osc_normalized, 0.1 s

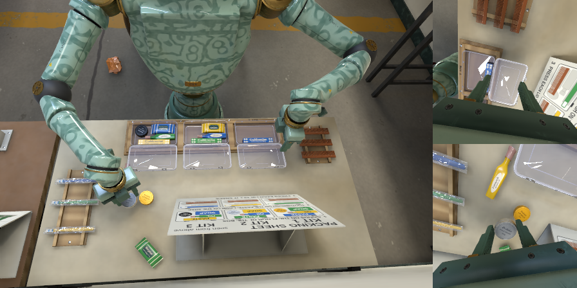R 547 -210 71, 9 4 -100, -50 86 -1, 46. L 390 288 132, 0 -1 -100, 100 0 0, 60. Base. Camera 775 4 883, -44 8 -89, 6 100 6

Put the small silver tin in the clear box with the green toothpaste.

[-0.056, 0.052, 0.028, -0.006, 0.001, 0.212, 0.35, 0.000, 0.000, 0.000, 0.000, 0.000, 0.000, -0.08, 0.000, 0.000, 0.000]
